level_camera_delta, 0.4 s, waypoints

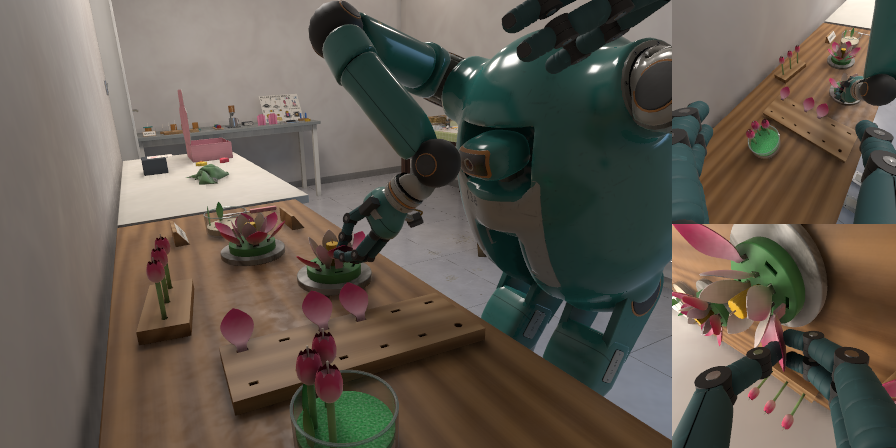R -2 289 743, -61 70 37, 23 61 -76, 0, tips 0 -8 145, 12 6 146, -12 6 146. L 176 -16 392, -76 50 42, 55 13 83, 126, tips 0 75 145, 12 -74 147, -12 -74 147. Base. Camera 1159, -2 31 95, 100 6 0

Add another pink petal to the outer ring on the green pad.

R500507502501496500500t500504498i500496498m500497499 L500500500 B500500500
